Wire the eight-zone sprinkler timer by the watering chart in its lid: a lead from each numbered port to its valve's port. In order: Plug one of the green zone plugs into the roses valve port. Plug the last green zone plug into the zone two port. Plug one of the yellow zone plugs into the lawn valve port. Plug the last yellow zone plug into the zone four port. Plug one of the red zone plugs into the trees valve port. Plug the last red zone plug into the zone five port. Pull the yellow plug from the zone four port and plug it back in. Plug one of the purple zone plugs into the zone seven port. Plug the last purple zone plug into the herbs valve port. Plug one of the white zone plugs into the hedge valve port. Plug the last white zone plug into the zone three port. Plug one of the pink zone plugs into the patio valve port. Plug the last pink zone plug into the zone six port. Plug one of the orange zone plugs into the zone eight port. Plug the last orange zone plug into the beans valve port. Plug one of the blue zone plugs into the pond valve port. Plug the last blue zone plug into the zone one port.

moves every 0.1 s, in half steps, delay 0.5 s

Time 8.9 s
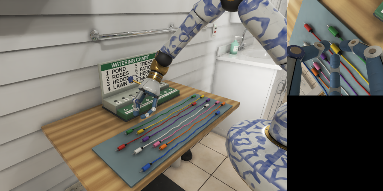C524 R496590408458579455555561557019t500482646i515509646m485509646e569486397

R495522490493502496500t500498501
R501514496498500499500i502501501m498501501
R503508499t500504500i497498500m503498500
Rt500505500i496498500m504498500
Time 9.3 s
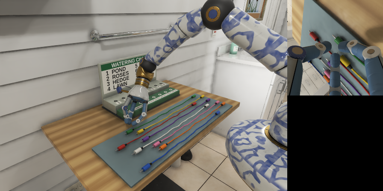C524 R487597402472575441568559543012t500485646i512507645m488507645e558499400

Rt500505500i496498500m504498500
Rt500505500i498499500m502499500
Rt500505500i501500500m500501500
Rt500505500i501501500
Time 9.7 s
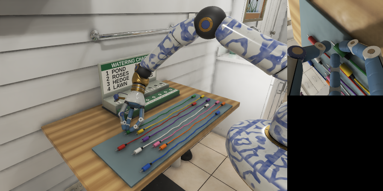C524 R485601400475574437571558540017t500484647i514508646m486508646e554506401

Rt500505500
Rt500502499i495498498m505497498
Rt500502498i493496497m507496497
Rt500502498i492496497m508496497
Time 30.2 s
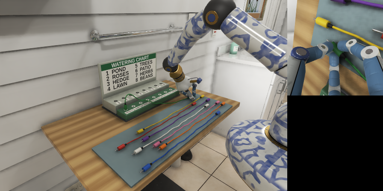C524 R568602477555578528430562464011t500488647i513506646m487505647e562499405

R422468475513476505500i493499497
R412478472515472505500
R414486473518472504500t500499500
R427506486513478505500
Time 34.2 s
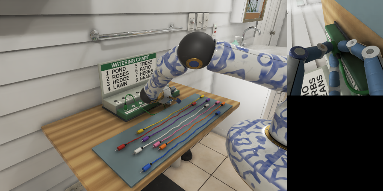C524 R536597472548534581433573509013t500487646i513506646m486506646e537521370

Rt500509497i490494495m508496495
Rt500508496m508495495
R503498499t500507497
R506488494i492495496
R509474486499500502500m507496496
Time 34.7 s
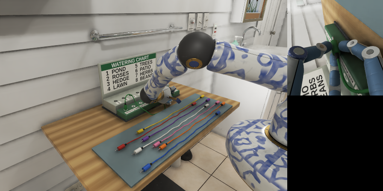C524 R536597473548535581433573509013t500486646i513508647m488506647e537521370

R506452477495500509500i493494496
R498432470490498518500
R485412463485498526500
R476400460480498533500
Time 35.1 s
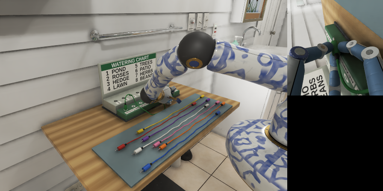C524 R537597472548535581433573509010t500488646i512507646m489505646e537521370

R470398458477496537500t500509496i491493495m508494496
R468396457476496538500t500510495i489492494m509493495
R468396457476498538500i489491493m510493494
R469396460477500537500
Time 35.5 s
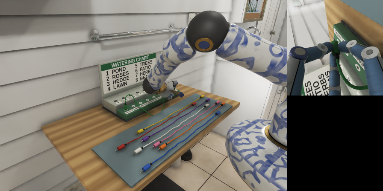C524 R536584466542545579424565503010t500487646i512507646m489505645e544503365

R469398460477500537500
R467398461474498538500m509494494
R460402467474498540500
R449408476471500541500
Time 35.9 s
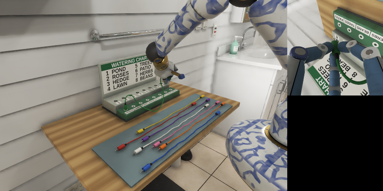C524 R530565458527564572411545493009t500488646i512507646m489505645e559484365

R429426491469500542500
R413446506469500542500
R399468523471498541500
R394484531472498539500
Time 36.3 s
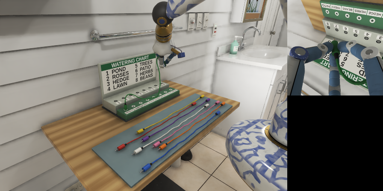C524 R522543448504582557402514486009t500488646i512507646m489505645e583468367

R394494538473500537500t500511494i490491493m508494495
R396504538471500536500
R404530535471500530500
R419558532471500522500
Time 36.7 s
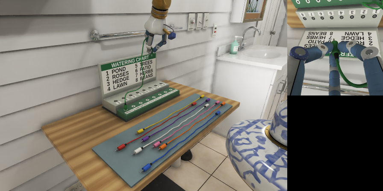C524 R505531448479590539402483486009t500488646i512507646m489504645e582469373

R448588522476500509500
R475606512480500497500e461558540
R490614505484500492500
R497614501485500489500t500509495i492492495m506495497
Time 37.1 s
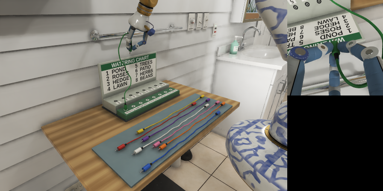C524 R486531453460589523408461491009t500488646i512507646m489504645e574476384

R499610502487500489500t500507496i494493496m503497498
R499602502491500490500t500508495
R500588500t500509495i495493496
R503572499
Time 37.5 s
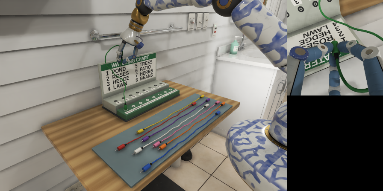C524 R476549457457590508410457498009t500488646i512506646m489504645e564489396

R503542499500500500500t500510496i494493496m505496498
hold
hold
hold
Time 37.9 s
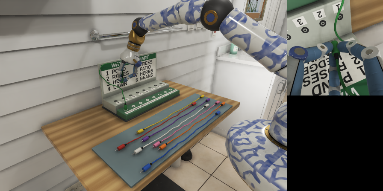C524 R476571457464593501407464502010t500487645i512506646m488505645e558500401

hold
hold
R500506500506500496500
R499514497512500489500m504498498
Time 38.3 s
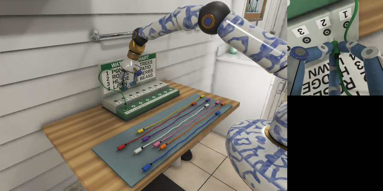C524 R476579457464593501407464502010t500488646i512507646m488504646e557502402

R498520495515500488500
R499518497515500488500
R501518498515500488500
R501518498515500488500
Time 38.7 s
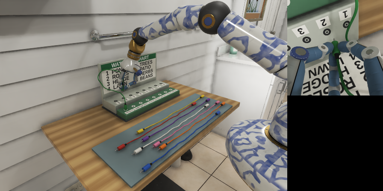C524 R476579457464593501407464502009t500488646i512507646m488504646e557502402

R501518498511500491500
R500514500
R500512500
R500510500
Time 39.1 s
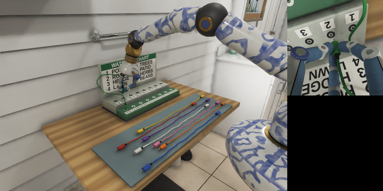C524 R476583457472595511404472498009t500489646i512507646m488504646e554504399

hold
Ri493491495m506498497
Rt500509495i492490495m507497497
Rt501510494i490489493m509496495
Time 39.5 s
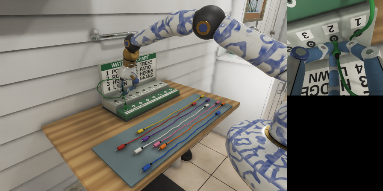C524 R476586457477596517403477497009t500489646i512507646m488504646e551505395

R500504500t501512493i487487491m512494493
R502510501t501516490i481483486m519490488
R502516501t501517490i480483485m519490488
R500520500t501517490
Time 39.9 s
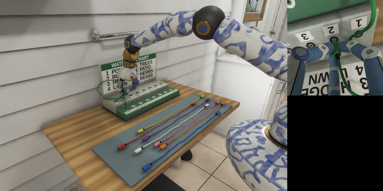C524 R476587456477596517403477497009t500489645i512507646m488504646e551506395

R499522502t501516490
R500524500
R500528500
R500526500t500514492i478487485m521491486
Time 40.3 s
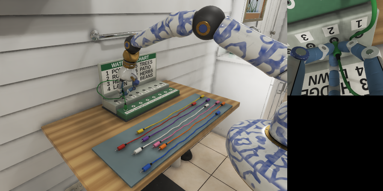C524 R476588456477596517403477497007t500490645i512507646m489504645e551506395

hold
hold
hold
hold
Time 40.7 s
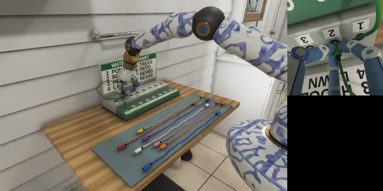C524 R476589456476596517403476497007t500491644i512507645m489503645e550506396

R496522501t500513493i474484481m524493483
R496528501t500518489i469481475m529489477
Rt500518488i468481473m530489475
hold
R492516506i473485477m530492477
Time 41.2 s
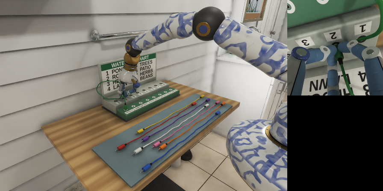C524 R477590456476596517403477497004t500494642i512507645m490500644e551506396

Ri474487479
Rt500489506i504505505m500509504
R490506505i502504505m502507504
R490504505i506506505
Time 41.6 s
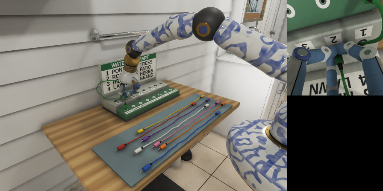C524 R477592456477596516403477497000t500496641i506502641m490497642e550507396

R493506502m506505501
Rt500502499i492502497m513501494
Rt500513493i478494487m525493483
Rt500522485i468488475m534487470
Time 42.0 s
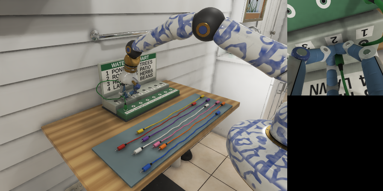C524 R477592456477596517403477497003t500492643i509501643m488498645e550507396

R499500502m534488471
hold
hold
hold
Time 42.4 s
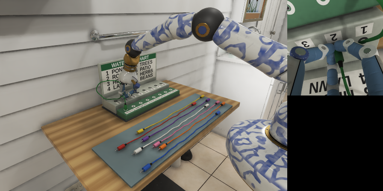C524 R477591457477596517403477497004t500491644i511500644m489499646e550507396

R500500500500500500500
hold
hold
Rt500518487i472490477m531488473
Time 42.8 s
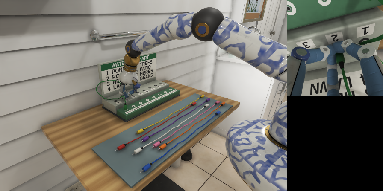C524 R477592457477596517403477497000t500494642i509498642m492498644e550507396

R500500500t500517487m530489473
Ri472491477
Rt500516487i473491477
Rt500515488i474491478m528489474
Ri475492478m528490474
Rt500512490i478493481m525491478
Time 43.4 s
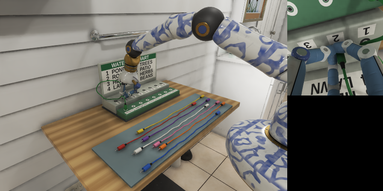C524 R478592457477596517403478497000t500494642i508499642m492499644e551506396

Rt500501497i490500493m512499491
Rt500486503i508510504m493510502
Rt500480505i516515507m484515505
Rt500482506m485515506
Rt500488505i511512505m488510504
Rt500492503i501502501m501500500
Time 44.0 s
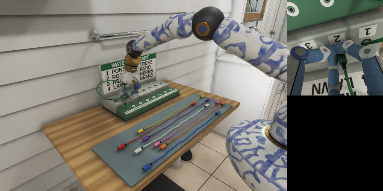C524 R478592457477596517403478497000t500494640i508500641m493500643e551506396

Rt500497501i492496497m511493496
Rt500502499i486491493m517489492
Rt500503500i487491494m514491493
R496502499495500502500
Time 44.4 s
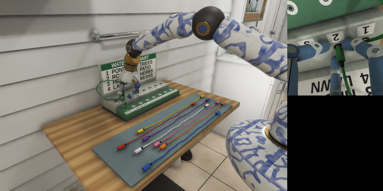C524 R478591457477596517403477497029t500480643i520512646m480514647e551506396

R492496499487500508500m507496496
R491490501478500514500t500501500m508497496
R492482504476500515500m508497497
R497480503481500513500t500501500i492498497m508498497
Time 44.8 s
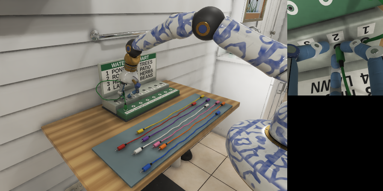C524 R478591457477596517403477497017t500481642i514509644m488508644e551506396

R499486502489500507500m508498497
Rt500503500i492497497m508497497
Rt500502500i495498498m506499498
Rt500500501i498500500m503500500
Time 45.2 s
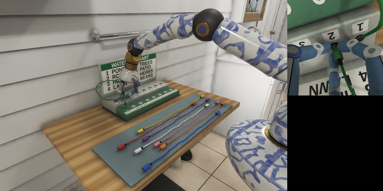C524 R476591457472596507404472500013t500483642i513505643m488504643e552507400

R503498499t500498501i500501500m501501500
R507496498t500497502i501501501m499502501
R509496499501500503500t500499501i497499499m503500499
Rt500502499i494497497m506498497
Rt500504498i492496496m508496496
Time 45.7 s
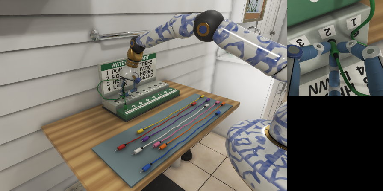C524 R476588457468595500405468502011t500483644i512505644m490504644e555508404

Rt500505498i492495495m509495495
Rt500504498i491495495m509495494
hold
R500498500
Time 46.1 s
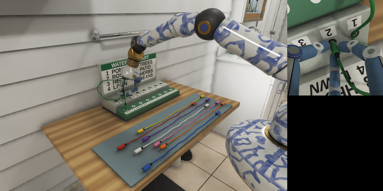C524 R476588457467594500406467502015t500481645i513507645m488506645e555506404

Rm509497495
hold
hold
hold
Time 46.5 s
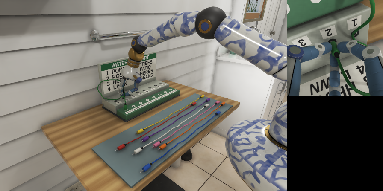C524 R476588457466594501406466502010t500485643i512506644m489505644e556506404

R504498499m508497496
R506496500t500499501i496499498m504500498
Ri495499498m505499498
Rt500501500i494498496m507498496
Rt500502499i492496495m509496495
hold
